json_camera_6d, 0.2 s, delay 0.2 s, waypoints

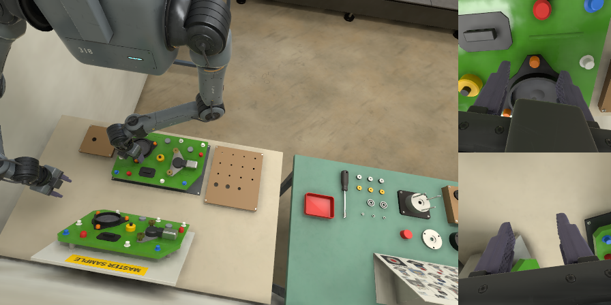R -656 137 977, -5 40 92, 30 -87 39, 54. L -424 19 1115, -6 40 91, -91 -39 12, 60. Base. Camera 1135, 5 -40 -92
{"right": {"position": [-0.656, 0.137, 0.977], "rotation": [-0.953, -0.292, 0.075, 0.297, -0.870, 0.392], "gripper": 0.054}, "left": {"position": [-0.424, 0.019, 1.115], "rotation": [-0.408, 0.825, -0.391, -0.911, -0.394, 0.119], "gripper": 0.060}, "base": [0.000, 0.000, 0.000]}

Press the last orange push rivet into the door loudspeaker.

{"right": {"position": [-0.655, 0.137, 0.977], "rotation": [-0.953, -0.292, 0.074, 0.297, -0.870, 0.392], "gripper": 0.054}, "left": {"position": [-0.412, -0.056, 1.073], "rotation": [-0.411, 0.826, -0.385, -0.910, -0.398, 0.118], "gripper": 0.060}, "base": [0.000, 0.001, 0.000]}
